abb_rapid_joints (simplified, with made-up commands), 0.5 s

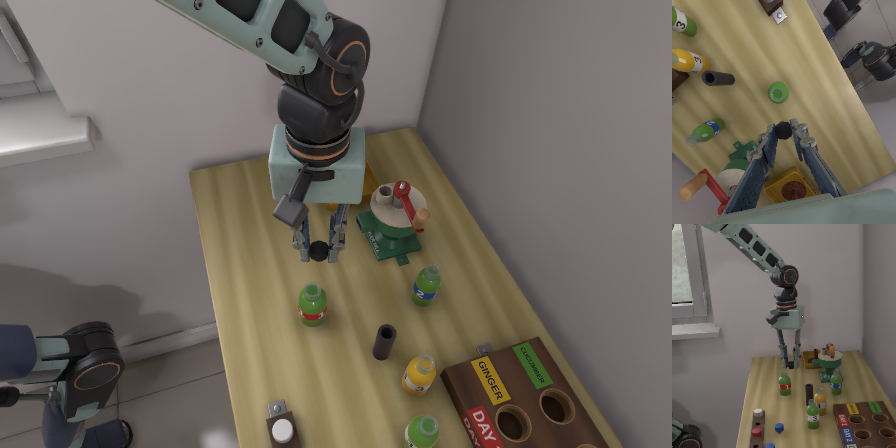R joints 30 48 34 97 -37 45 -38, 550 -54 86, 1 -1 -100, -86 51 -1, 24. Torso joints 302. Camera 393 -346 571, 32 52 -79, 88 -48 4
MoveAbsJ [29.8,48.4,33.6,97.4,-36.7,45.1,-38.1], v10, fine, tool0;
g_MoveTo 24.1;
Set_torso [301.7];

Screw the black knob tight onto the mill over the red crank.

MoveAbsJ [34.3,47.1,45.7,86.5,-36.7,62.2,-73.1], v300, fine, tool0;
g_MoveTo 0.0;
